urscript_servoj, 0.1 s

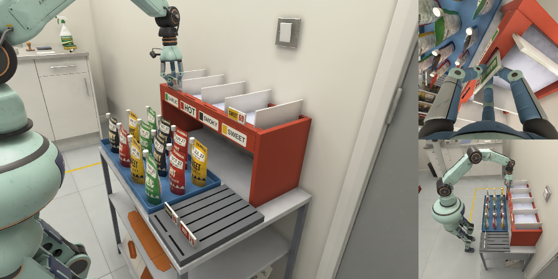R joints -22 45 70 -8 61 26, 573 211 295, 1 -9 -100, 100 0 1, 0, tips 0 -10 145, 4 5 145, -6 5 145. Torso joints 306. Base. Camera 57 -773 571, 52 73 -44, 82 -58 2
servoj([-0.3867, 0.7843, 1.2211, -0.1434, 1.0721, 0.4569])
rq_move(254)
set_thumb([0.000, -0.010, 0.145])
set_index([0.004, 0.005, 0.145])
set_middle([-0.006, 0.005, 0.145])
set_torso([0.306])
set_base([0.000, 0.000, 0.0000])

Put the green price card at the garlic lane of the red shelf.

servoj([-0.3773, 0.7858, 1.2342, -0.1243, 1.0471, 0.4403])
rq_move(235)
set_thumb([0.000, 0.008, 0.135])
set_index([-0.016, -0.009, 0.129])
set_middle([0.013, -0.008, 0.130])
